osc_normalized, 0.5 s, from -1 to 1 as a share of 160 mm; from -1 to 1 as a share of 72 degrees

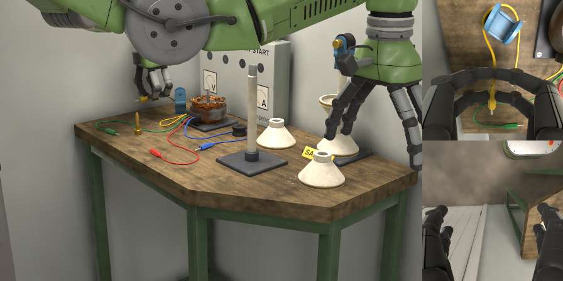R 404 -334 175, 0 0 -100, 0 100 0, 126, tips 18 -74 147, 18 74 147, -18 74 147, -18 -74 147. L 503 446 51, 6 1 -100, -2 -100 -1, 0, tips 18 7 131, 18 -5 131, -18 -11 130, -18 11 129. Base. Camera -228 -788 451, 56 75 -34, 80 -60 -1

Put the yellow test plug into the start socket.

[0.001, 0.001, 0.000, 0.000, 0.000, 0.000, -1.00, 0.000, 0.000, 0.000, 0.000, 0.000, 0.000, 0.000, 0.000, 0.000, 0.000, 0.000, 0.000, 0.310, 0.043, 0.211, 0.005, -0.092, 0.099, 1.00, -0.001, -0.008, -0.013, 0.000, 0.013, -0.019, 0.000, 0.019, -0.025, 0.000, -0.013, -0.019, 0.000, 0.000, 0.000]
